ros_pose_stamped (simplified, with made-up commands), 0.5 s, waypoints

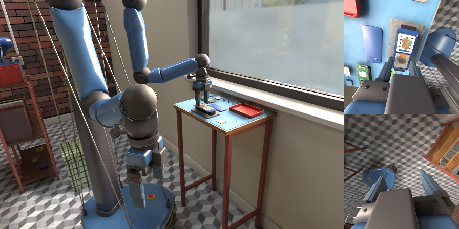R 453 -450 111, 0 0 -100, 0 -100 0, 94. L 378 308 52, 0 0 -100, -59 -80 0, 46. Base. Camera 694 -839 495, -37 84 -39, 93 38 -6
right_pose: {position: {x: 0.4526, y: -0.4495, z: 0.1113}, orientation: {x: -1.000, y: 0.000, z: 0.000, w: 0.000}}
right_gripper: {position: 0.0940}
left_pose: {position: {x: 0.3783, y: 0.3082, z: 0.0520}, orientation: {x: 0.950, y: -0.313, z: 0.000, w: 0.000}}
left_gripper: {position: 0.0461}
base: {forward: 0.0000, left: 0.0000, turn_left: 0.000}

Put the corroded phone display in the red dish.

right_pose: {position: {x: 0.4527, y: -0.4495, z: 0.1112}, orientation: {x: -1.000, y: 0.000, z: 0.000, w: 0.000}}
left_pose: {position: {x: 0.3781, y: 0.3073, z: 0.0428}, orientation: {x: 0.950, y: -0.313, z: 0.000, w: 0.000}}
left_gripper: {position: 0.0421}
base: {forward: -0.0001, left: 0.0000, turn_left: 0.000}
